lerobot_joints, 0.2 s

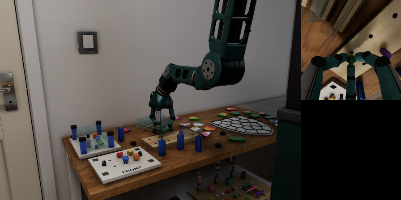R joints 15 4 86 18 -53 152, 460 -78 54, 0 0 -100, -99 -11 0, 19, tips 0 -17 152, 16 9 152, -16 9 152. Torso joints 806. Base. Camera -234 516 381, 77 -60 -22, -62 -78 -3
{"j1.pos": 15.5, "j2.pos": 4.0, "j3.pos": 85.5, "j4.pos": 17.6, "j5.pos": -52.7, "j6.pos": 151.8, "grip.pos": 13, "thumb_x.pos": 0.0, "thumb_y.pos": -16.8, "thumb_z.pos": 152.1, "index_x.pos": 15.7, "index_y.pos": 9.0, "index_z.pos": 152.1, "middle_x.pos": -15.9, "middle_y.pos": 9.2, "middle_z.pos": 152.0, "t1.pos": 805.9, "forward.pos": 0.0, "left.pos": 0.0, "turn_left.pos": 0.0}

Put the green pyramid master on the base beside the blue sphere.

{"j1.pos": 13.4, "j2.pos": 2.1, "j3.pos": 91.2, "j4.pos": 21.4, "j5.pos": -58.6, "j6.pos": 145.5, "grip.pos": 3, "thumb_x.pos": 0.0, "thumb_y.pos": -9.1, "thumb_z.pos": 148.7, "index_x.pos": 5.5, "index_y.pos": 2.5, "index_z.pos": 146.9, "middle_x.pos": -4.7, "middle_y.pos": 2.6, "middle_z.pos": 146.9, "t1.pos": 805.9, "forward.pos": 0.0, "left.pos": 0.0, "turn_left.pos": 0.0}
